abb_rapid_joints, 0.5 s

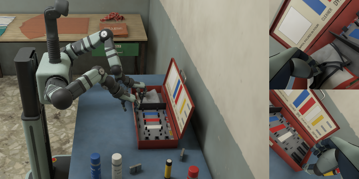R joints 156 65 52 127 70 1 -31, 454 -288 210, 9 2 -100, 100 1 9, 36, tips 13 15 104, 18 63 106, 3 64 105, -11 64 102. L joints 121 5 41 109 53 39 17, 572 90 52, 35 4 -94, -93 -10 -35, 0, tips 13 -32 105, 18 -41 105, 2 -39 105, -11 -38 102. Torso joints 661. Base. Camera 345 -1617 1132, 8 85 -52, 100 -8 3
T_ROB_R: MoveAbsJ [155.8,65.0,52.0,127.4,70.2,1.4,-31.3], vmax, fine, tool0;
T_ROB_R: g_MoveTo 36.1;
T_ROB_R: Set_thumb [12.9,14.8,104.4];
T_ROB_R: Set_index [17.6,63.5,105.5];
T_ROB_R: Set_middle [3.1,63.7,105.4];
T_ROB_R: Set_ring [-10.5,63.6,102.0];
T_ROB_L: MoveAbsJ [121.5,4.7,40.9,108.6,53.5,38.7,17.4], vmax, fine, tool0;
T_ROB_L: g_MoveTo 0.0;
T_ROB_L: Set_thumb [13.2,-32.0,105.2];
T_ROB_L: Set_index [17.7,-40.7,105.0];
T_ROB_L: Set_middle [2.4,-39.0,105.2];
T_ROB_L: Set_ring [-10.7,-38.3,102.5];
Set_torso [660.7];
Set_base [0.0,0.0,0.0];

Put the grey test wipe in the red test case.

T_ROB_R: g_MoveTo 36.4;
T_ROB_R: Set_thumb [13.0,14.3,104.3];
T_ROB_R: Set_index [17.7,62.9,104.8];
T_ROB_R: Set_middle [3.2,63.7,105.4];
T_ROB_R: Set_ring [-10.5,63.7,102.0];
T_ROB_L: g_MoveTo 26.4;
T_ROB_L: Set_thumb [12.6,-20.4,104.4];
T_ROB_L: Set_index [17.0,-58.8,105.2];
T_ROB_L: Set_middle [3.8,-58.1,104.6];
T_ROB_L: Set_ring [-10.7,-56.5,102.7];
Set_base [0.1,0.0,0.0];
